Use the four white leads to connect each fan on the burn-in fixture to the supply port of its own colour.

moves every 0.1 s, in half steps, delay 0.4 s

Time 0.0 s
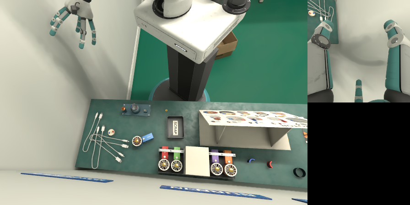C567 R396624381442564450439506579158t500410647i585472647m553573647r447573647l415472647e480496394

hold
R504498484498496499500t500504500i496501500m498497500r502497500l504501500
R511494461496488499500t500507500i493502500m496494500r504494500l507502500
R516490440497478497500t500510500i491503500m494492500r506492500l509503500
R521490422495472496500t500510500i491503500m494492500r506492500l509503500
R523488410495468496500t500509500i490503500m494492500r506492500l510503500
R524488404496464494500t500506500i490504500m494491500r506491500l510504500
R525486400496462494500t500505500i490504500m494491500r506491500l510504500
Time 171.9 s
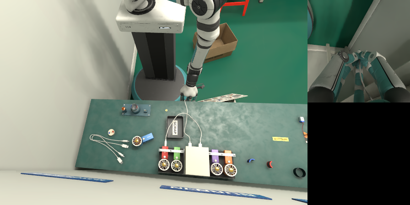C567 R519747345481585451452449429002t500491646i510497647m506507646r497507647l493497647e530591375

R498400499493522486500
R503402493490526483500
R506410485483530478500l514505492
R512428477477532476500
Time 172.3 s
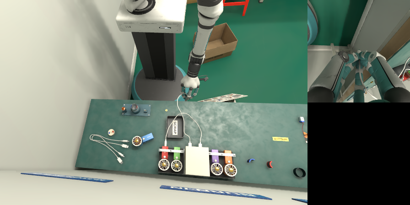C567 R519728347480585452442450436001t500491646i510497647m506507646r497506647l494497647e528575380

R516446470476532473500
R519458464474532472500
R519464463475532471500
R521468463475532471500
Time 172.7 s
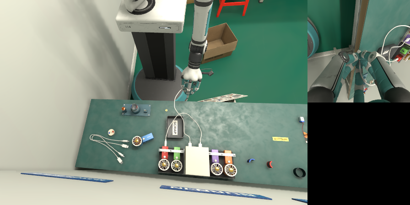C567 R520708345483583447423455454001t500491646i510497647m506507646r497506647l494498647e520557387

R519468463474530468500t500506496i488504493m493491493r506489492l513505493
R519470463475528466500t500507496i487504492r507488492l514505492
R521472463477528467500t500508495i486504491m492490492r508487491
R521480463477528465500l515505491
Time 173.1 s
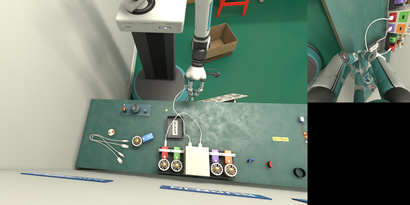C567 R526698335486575435406470486001t500491646i510497647m506507646r497507647l494497648e517552390

R524488462476528464500
R526500461478526463500t500505497i490503494m494493495r505491494l511504494
R530508458478524463500t500506497i488504494m494492494r506490493l512505493
R530512458479524461500t500505497i489503494m494493495r505491494l511504494
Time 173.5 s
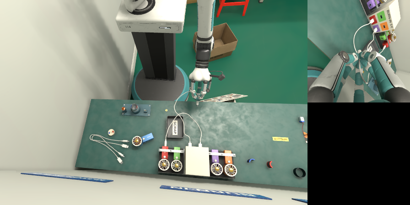C567 R530693328488567427401491508001t500491646i510497647m506507646r497506647l494497648e517552390

R532514459478522459500t500506497
R531514461478522459500
R529514460480520459500
R525516460480518458500
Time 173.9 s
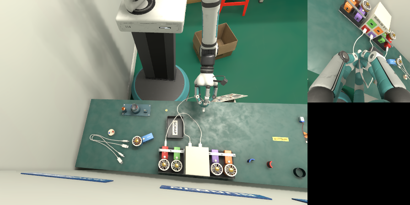C567 R537694317491556418407525528001t500491646i510497647m506507646r497506647l494497648e522560386

R520516461480518458500
R515518458480518458500
R510520459480518458500
R502524458481516456500
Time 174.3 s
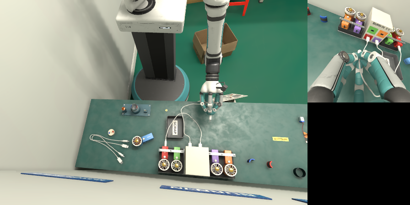C567 R543697309493547412423553535001t500491646i510497647m506507647r497507647l494497649e526568383

R498524458481516456500
R496524457481516456500m494492494r506490494l512505493
R495522459480514458500
R495520464482512460500
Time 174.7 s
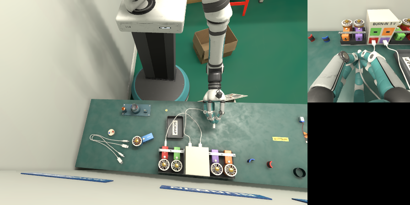C567 R547702298494535406453582533001t500491646i510497647m506507647r497507647l494497649e528582377

R495518470484510465500
R496514477485506472500
R496508483489504480500
R497504492496502490500
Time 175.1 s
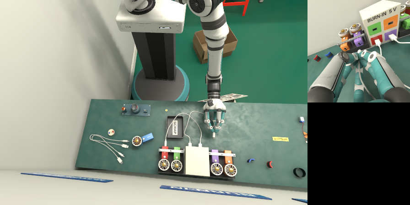C567 R546706289492525403481595526001t500491646i510497647m506507646r497507648l494497649e528592373

hold
hold
hold
R500496494
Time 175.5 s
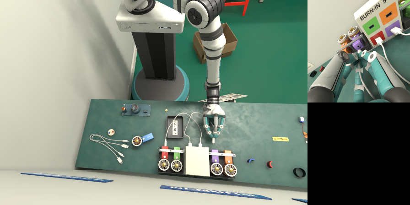C567 R546709284492517402501598517001t500491646i510497647m506507646r497507648l494497649e527602370

R502496486
R500498485
R501498487
R499498491
R499498493
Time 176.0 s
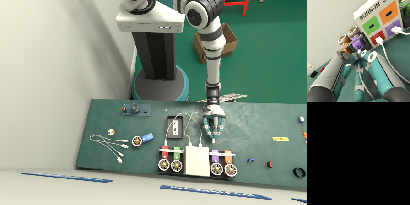C567 R546709284492518402501598518001t500491646i510497647m506507646r497506648l494497649e527602369

R498496495
R498496495
R498496495
R498498495
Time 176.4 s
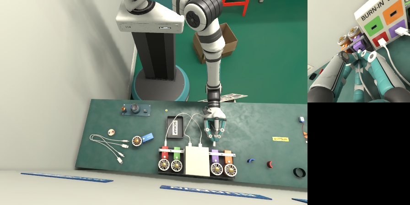C567 R546710280492518402501598518001t500491646i510497647m506507646r497506648l494497649e526603368

hold
hold
R496500500t500508495i487504492m492491493r507488492l514505492
R496504499t500507496i488504493m493492494r506489493l513505493
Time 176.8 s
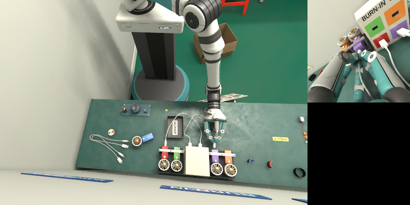C567 R546709279492518402501598518001t500491646i510497647m506507646r497506648l494497649e526603368

R494506498i487504492m492491493r507488492l514505492
R495506496t500508495i485504491m492490492r508487491l515506491
R496504490
R493500484
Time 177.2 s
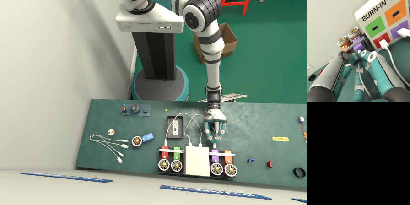C567 R546710278492518402501598518001t500491646i510497647m506507646r497506648l494497649e525604367

R492498482
R492496482
R494494483
R497494481
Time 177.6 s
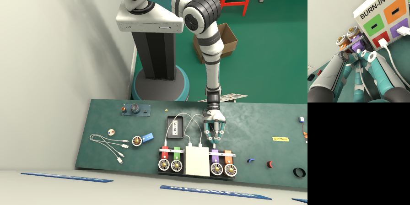C567 R546711278492518402501598518001t500492646i510497647m506507646r498507648l494498649e525605367

R499498487
R501498487
R498500488
R494500487
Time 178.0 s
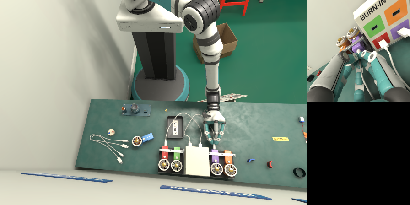C567 R545711277492518402501598518001t500492646i510497647m506507647r498507648l494498649e524605367

R494498487
hold
R496496488
hold
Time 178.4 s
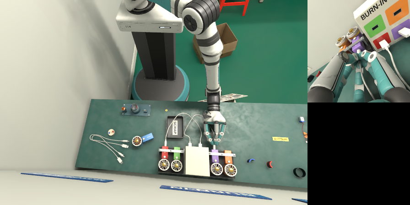C567 R545711276492518402501598518001t500492645i510497647m506507647r498507648l494498649e524606367

hold
R496496494
R498496499
R499498504
R498498510
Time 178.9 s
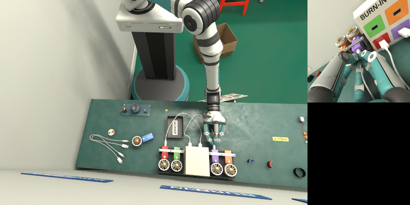C567 R545711276492518402501598518001t500492645i510497647m506508647r498507648l494498649e524605366

hold
R499498508t500506497i487504493m492490493r506488492l514505492
Rt500507496i486505491m492489492r507487491l515505491
hold
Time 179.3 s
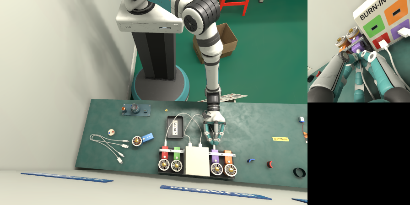C567 R545711277492518402501598518001t500492645i510497647m506508647r498507648l494498649e525605367

Ri486505491
R499496508t500503497i491503494m495494494r503492494l508503493
R500494511t500494500i502499498m501503498r496503498l496499497
R500494511t500488501i509497499m506509500r491510499l487496498
R500494511i510497500m507510501r490511500l486495499
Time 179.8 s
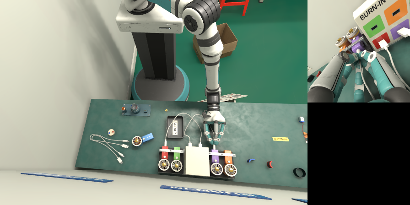C567 R545711277492518402501598518001t500492646i510497647m506507647r498507648l494498649e525605367

R500494506l489496500
R499494504r496504500
R499494504t500499500m501501500r499501500
R499494504
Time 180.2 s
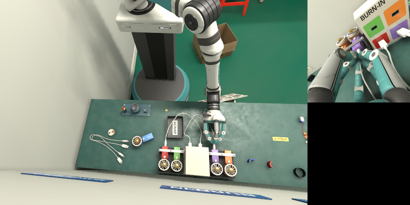C567 R545710278492518402501598518013t500484646i514495646m509512645r493511646l488496646e525604367

R499492504
hold
hold
hold
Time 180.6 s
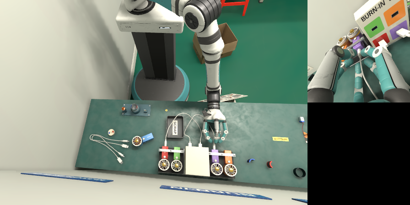C567 R546710279492518402501598518026t500479647i520493647m513517647r487517646l480493646e525603368

R500472511502504505500
R501444520506508513500
R500422528510510519500
R496416537514512523500
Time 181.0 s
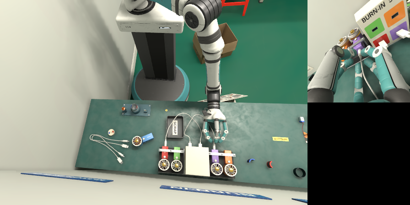C567 R546709279492518402501598518026t500479647i520493647m513517646r487517646l480493646e525603368

R490412552517512526500
R483416562522510526500
R482428560521510523500
R484440552517508518500
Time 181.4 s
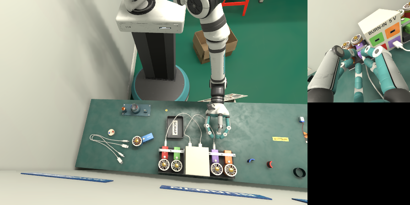C567 R545695284483523404489596525026t500479647i520493647m513517646r487517646l480493646e527587373

R486454540514506514500
R490466530510504508500
R493480517505502504500
R497492507
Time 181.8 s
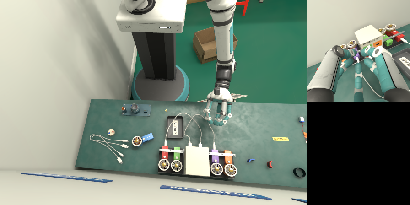C567 R542680296472532410476589539026t500479647i520493647m513517646r487517646l480493646e525567382

hold
hold
hold
Rt500490504i513496505m506508504r494508504l487496504
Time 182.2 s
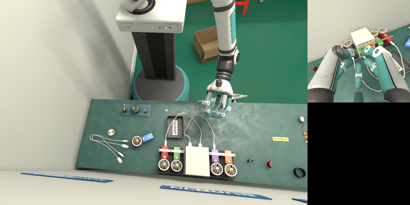C567 R540675300469535412473586544026t500479647i520493647m513517646r487517646l480493646e523562385

Rt500468507i543486506m519526507r481526507l462488507
Rt500447503i575476493m532544503r469543503l429477496
Rt500446496i574476481m532545497r468545497l429477485
Rt500462493i549484480m524533493r476533493l445482477
Rt500480494r487518494l471491482
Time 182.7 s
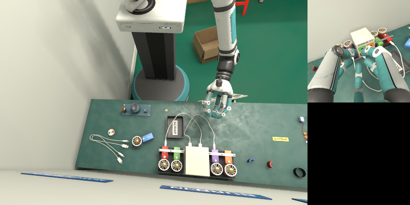C567 R540675300469535412473586544030t500477648i523493648m514519647r486518647l477492647e523562385

Rt500492498i512496490l485495488
hold
hold
R477494504507506505500t500506500m499499500r501499500
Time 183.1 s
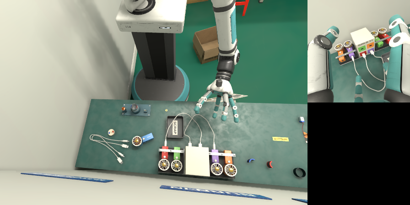C567 R540675300469535412473586544147t500417649i600468639m547565650r453565650l402468641e523562385

R455490505513512510500t500511500m497496500r503496500
R445488504515514510500t500512500m495493500r505493500
R445490504516516509500t500510500i501500500m494492500r506492500
R446490506517516507500t500507500m494491500r506491500
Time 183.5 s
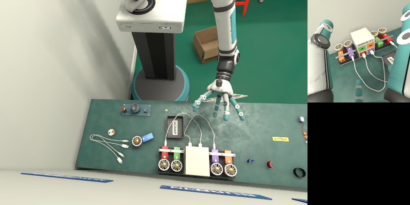C567 R540675300469535412473586544158t500409647i612464630m553572647r448572647l388463629e523562385

R446490506517514507500t500505500m494491500r506491500
R447490504515514506500t500504500m494491500r506491500
R447490504516516504500t500505500m493491500r507491500
R446490506518516503500t500506500m493491500r507491500
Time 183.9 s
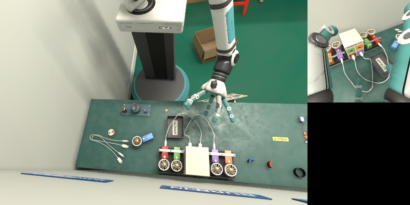C567 R528674301457543421472577557140t500424647i613463629m546564647r454564647l387463629e518557384

R444490505516514502500t500507500m493491500r507491500
R444490505516514502500t500507500m493491500r507491500
R447488504517514500500t500508500m493491500r507491500
R447488504516514498500t500508500m493490500r507491500
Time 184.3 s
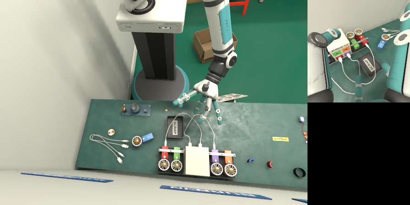C567 R516672302447550432476568569118t500430647i613464629m539553647r461553647l387463629e512553383

R447490504516516498500t500508500m493490498r507490498
R444490505517516496500t500508500m493490494r507490494
R445490504516516493500t500509500m493490490r507490490
R445492502516514493500t500510499m494491488r506491488
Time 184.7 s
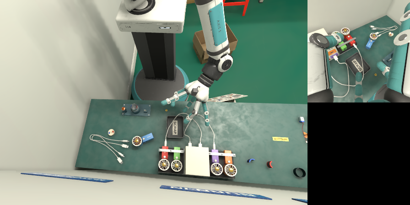C567 R506671303441557443482560578098t500438647i613464629m532544647r468544647l387463629e507550382

R446496500516514493500t500511495m494492491r506492491
R444498499514516493500t500511492m494492496r506492496
R443502497515516491500t500511489m494492498r506491498
R444504495515514489500t500511490
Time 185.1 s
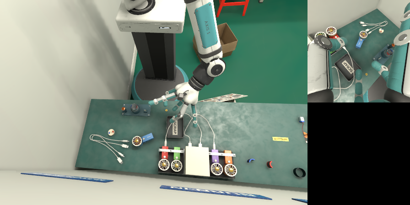C567 R493669304437566460495549587066t500450647i613464629m522530639r479530639l387463629e498546381

R445506493513514488500t500510494m497496500r503495500
R445510491512514487500t500509497m497496500r503496500
R446514489512514487500t500507499
R447514487510512487500t500506500
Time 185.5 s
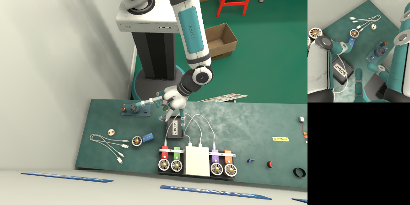C567 R482670303437573473506539592044t500463639i613464629m516521633r485521633l387463629e493545379

R449514488510512487500t500505500
R449514488508512486500t500501499
R449516488506512485500t500503498i498500502m498497499r502498499l502501502
R447514487506512485500t500503500i499500500m500500501r500501500l500500501
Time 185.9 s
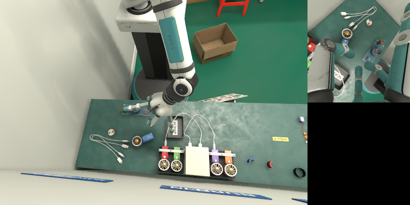C567 R469673301443581489521528594027t500475633i613464629m512516633r488515633l387463629e483547373

R447514487506510485500t500502499i499500500m499499499r501499499l501500501
R447516487504510484500t500503498i498501502m499498498r501498498l504501503
R449516488502508484500t500500501i502499499m501501500r499501500l499500500
R449514488500508485500r499501501
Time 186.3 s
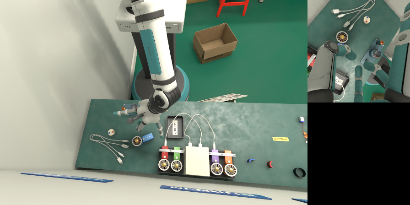C567 R459677298452587498532519593022t500479632i612464630m510514632r490514632l388464629e476549369

R448514490500508485500
R447514487500508485500i501500499
R447516487500508485500
R448518490498506484500
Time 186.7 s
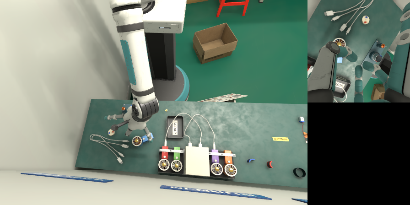C567 R448681295462593504540512591020t500481632i612463630m510514631r490514631l389464631e467552365

R449518488496506483500
R451520489496506483500
R454522486495504485500
R462532487495502485500
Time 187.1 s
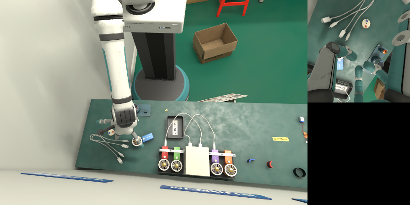C567 R438684292472596507546507589022t500481633i611464631m511515632r489515632l387463629e461555363

R471538486495500485500
R482544486495498485500
R491546485494496487500
R496544488496496488500
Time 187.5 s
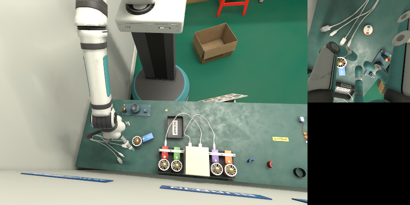C567 R427690288486599505550503586022t500481633i611464631m511515632r489515632l387463629e450561360

R497536490496498490500
R498520495
hold
hold
